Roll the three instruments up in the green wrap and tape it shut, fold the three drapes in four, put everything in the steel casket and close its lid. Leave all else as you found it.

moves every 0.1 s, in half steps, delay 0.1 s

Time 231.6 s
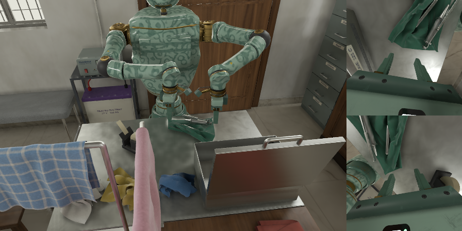C536 R490672480499600500479499402053e421615498 L540672470501600500519499598056e592597518

R505530523500532500500 L486532474500528500500
R506530525500532500491 L484532474498530500492
R506530525500532498500 L484532474498530500500
R506530525500532498491 L484532474500530500492
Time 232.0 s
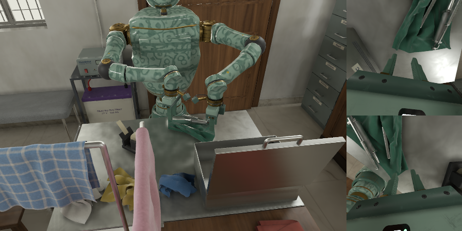C536 R491679485499600500456499410035e421619499 L537680464501600500541499591040e587603513

R506530525500532498500 L484532474500530500500
R505532523500530500500 L484532476498526500500
R504530514500518500500 L492532485498516500500
R501528506 L497530496
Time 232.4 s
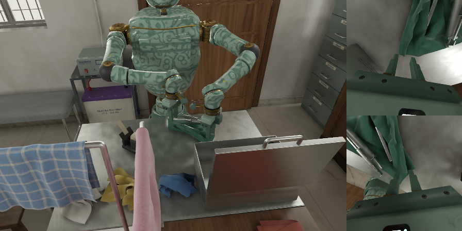C536 R492686490499600500437499422026e422622499 L534687458501600501558499581032e581609510

R500528502 L500528500
R500528500 L500528500
R500528500 L500530500
R500526500 L500528502
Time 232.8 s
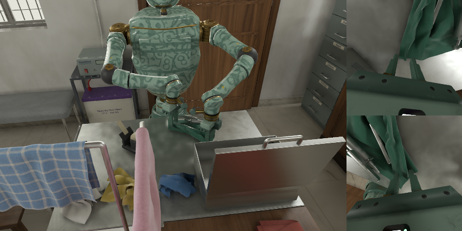C536 R492692490499600500436499423026e422626500 L534694458501600500559499581032e579614509

R500516502 L500516502
hold
hold
R498498500500500500492 L500498500500500500490
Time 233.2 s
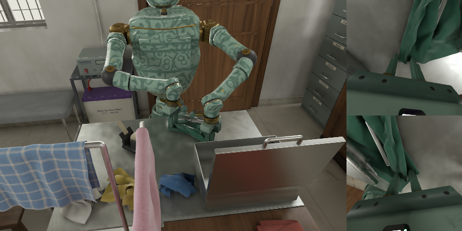C536 R492695490499600500436499423026e422628501 L534697458501600500559499581032e578616509

hold
hold
L500500502500500500497
hold
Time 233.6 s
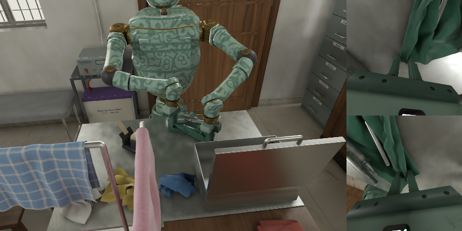C536 R492695490499600500436499423018e422628501 L534697458501600500559499581019e578616509

hold
R500500502
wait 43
R500498500500500500492 L500498500500500500491
hold
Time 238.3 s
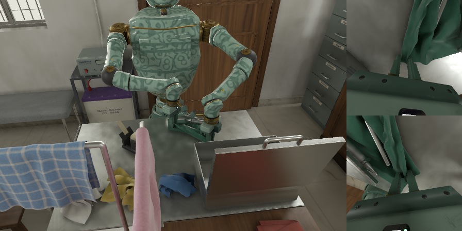C536 R492695490499600500436499423016e422628501 L534697458501600500559499581019e578616509

hold
L498498502500500500497
hold
L500500502500500500506
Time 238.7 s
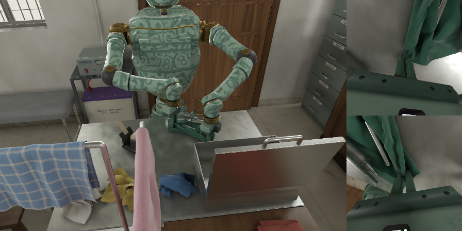C536 R492695490499600500436500423009e422628501 L534697458501600500559499581004e578616509

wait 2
L500498500
hold
L500498500500500500497
hold
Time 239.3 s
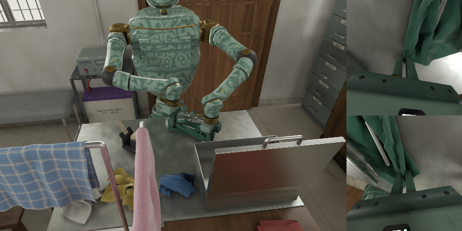C536 R492695490499600500436500423009e422628501 L534697458501600500559499581010e578616509

hold
L500500502498500500506
hold
L500500500500500500500
